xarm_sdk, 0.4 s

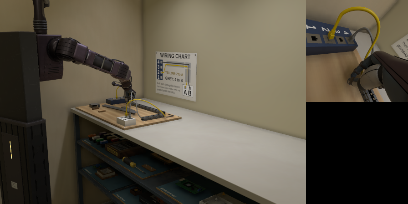R 643 -81 883, -1 5 -100, 97 24 0, 0, tips 18 32 105, 17 46 106, 6 36 62, -9 34 55, -18 34 49. Base. Camera -950 -1306 1287, 82 53 -20, 54 -84 0
arm.set_servo_cartesian([642.5, -81.4, 883.2, -179.8, -2.7, 103.6])
arm.set_gripper_position(0)
arm.move_thumb(17.6, 32.2, 104.9)
arm.move_index(17.4, 46.0, 105.5)
arm.move_middle(5.6, 36.2, 62.4)
arm.move_ring(-8.5, 34.2, 55.1)
arm.move_little(-18.2, 33.5, 49.3)
base.move(0.0, 0.0, 0.0)

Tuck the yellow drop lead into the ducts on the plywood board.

arm.set_servo_cartesian([633.1, -79.6, 881.3, -179.8, -2.9, 121.3])
arm.move_thumb(18.1, 32.2, 105.7)
arm.move_index(17.8, 45.4, 105.1)
arm.move_ring(-8.5, 34.2, 55.2)
arm.move_little(-18.0, 33.5, 49.4)
base.move(0.1, 0.1, 0.0)
